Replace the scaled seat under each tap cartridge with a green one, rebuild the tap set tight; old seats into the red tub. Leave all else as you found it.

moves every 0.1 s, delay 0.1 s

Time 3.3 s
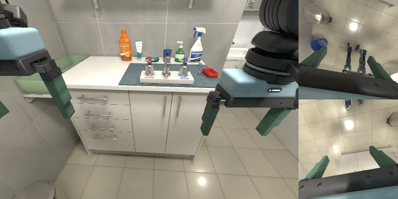C535 R545553293500600500400500500110e616512268 L451538290500600500600500501110e383508262

hold
R500496500
R500490500
R500482500
R500476500
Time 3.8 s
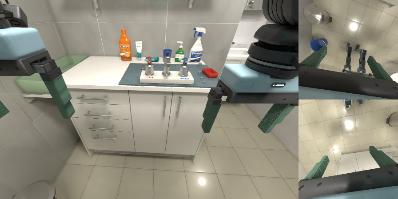C535 R545549293500600500400500500110e616511268 L451538290500600500600500501110e383508262

R500476499
R500481499
R500488500
hold
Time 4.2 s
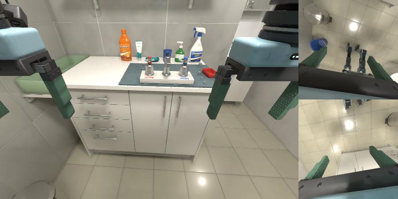C535 R545540293500600500400500500110e614508268 L451538290500600500600500501110e383508262

hold
hold
R500500500 B502500500
B507499500
B514498499
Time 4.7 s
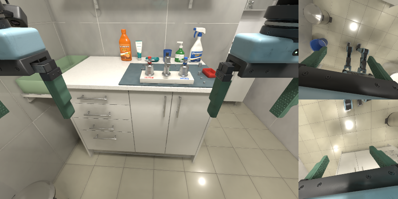C535 R545540293500600500400500500110e614508269 L451538290500600500600500501110e383508263

B522497498
B529496498
B536495498
B542494498
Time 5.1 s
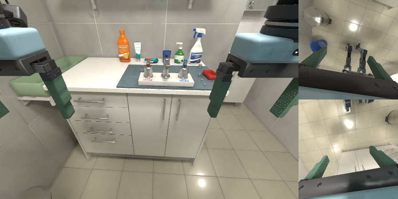C535 R545540293500600500400500500110e614508270 L451538290500600500600500501110e383508264

B547493497
B552493497
B557492496
B560491496
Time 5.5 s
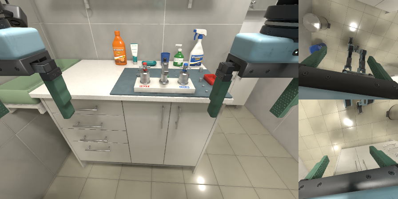C535 R545540293500600500400500500110e614508271 L451538290500600500600500501110e384508265

B563491496
B567491496
B569491496
B570490496
